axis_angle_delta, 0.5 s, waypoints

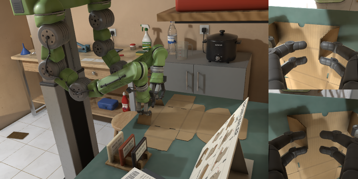R 449 -50 61, 0 31 -95, 0 95 31, 26, tips 18 -22 131, 18 20 131, -18 20 131, -18 -21 131. L 447 65 61, 0 -31 -95, 0 95 -31, 25, tips 18 21 131, 18 -20 131, -18 -20 131, -18 22 131. Base. Camera 911 -1050 672, -43 81 -41, 90 43 -9

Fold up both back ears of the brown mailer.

right position: 8.4 -4.8 1.4; rotation: -1.00 0.04 0.03 6.4; gripper: 2.6; thumb: 0.0 0.1 0.0; index: 0.0 0.0 0.0; middle: 0.0 0.0 0.0; ring: 0.0 0.0 0.0
left position: 8.4 4.9 1.4; rotation: 1.00 0.02 0.00 6.1; gripper: 2.4; thumb: 0.0 0.0 0.0; index: 0.0 0.0 0.0; middle: 0.0 0.0 0.0; ring: 0.0 -0.1 0.0
base: 0.0 0.0 0.0
